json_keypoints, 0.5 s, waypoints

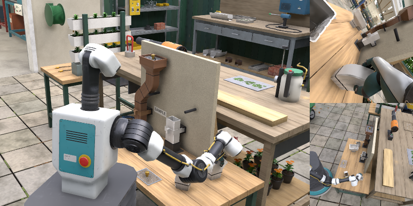R 642 -415 99, 41 -7 -91, 54 82 19, 49, tips 15 16 124, 21 80 125, 4 80 125, -13 79 122, -28 78 109. Base. Camera -997 -579 1059, 89 28 -37, 31 -95 2
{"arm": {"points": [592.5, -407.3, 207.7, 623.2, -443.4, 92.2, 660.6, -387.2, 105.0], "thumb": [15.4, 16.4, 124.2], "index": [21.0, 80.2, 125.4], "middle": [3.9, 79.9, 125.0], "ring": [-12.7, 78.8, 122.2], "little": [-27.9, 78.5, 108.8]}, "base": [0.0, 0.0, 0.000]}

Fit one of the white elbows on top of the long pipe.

{"arm": {"points": [589.5, -409.1, 270.1, 623.4, -438.8, 155.8, 652.7, -396.5, 165.5], "thumb": [17.2, 45.8, 117.2], "index": [20.5, 63.1, 122.4], "middle": [3.9, 70.0, 123.1], "ring": [-12.6, 74.3, 121.1], "little": [-27.9, 75.5, 108.8]}, "base": [0.0, -0.1, 0.000]}
